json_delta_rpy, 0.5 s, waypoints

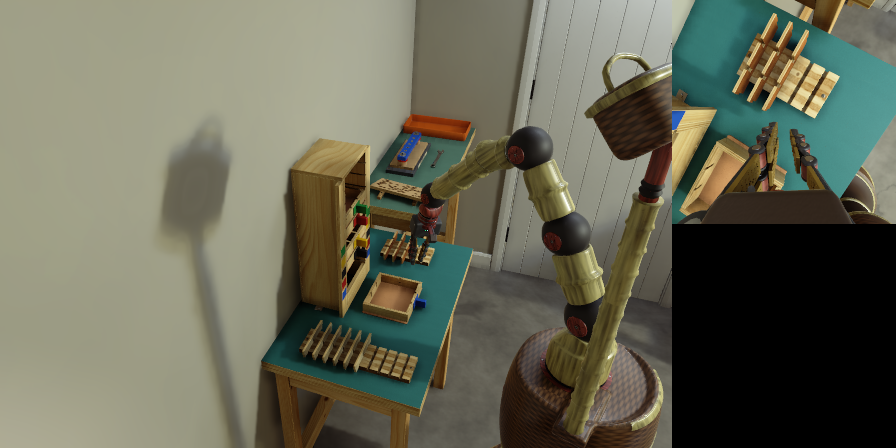R 635 -163 72, 19 -4 -98, -65 -75 -10, 19. Base. Camera -131 1192 1268, 53 -64 -56, -78 -62 -3

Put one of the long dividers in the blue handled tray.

{"arm": {"position": {"x": 82.2, "y": -75.5, "z": -2.6}, "rotation": {"roll": 2.3, "pitch": 11.2, "yaw": -31.9}}, "base": {"forward": -0.2, "left": 0.2, "turn_left": 0.0}}
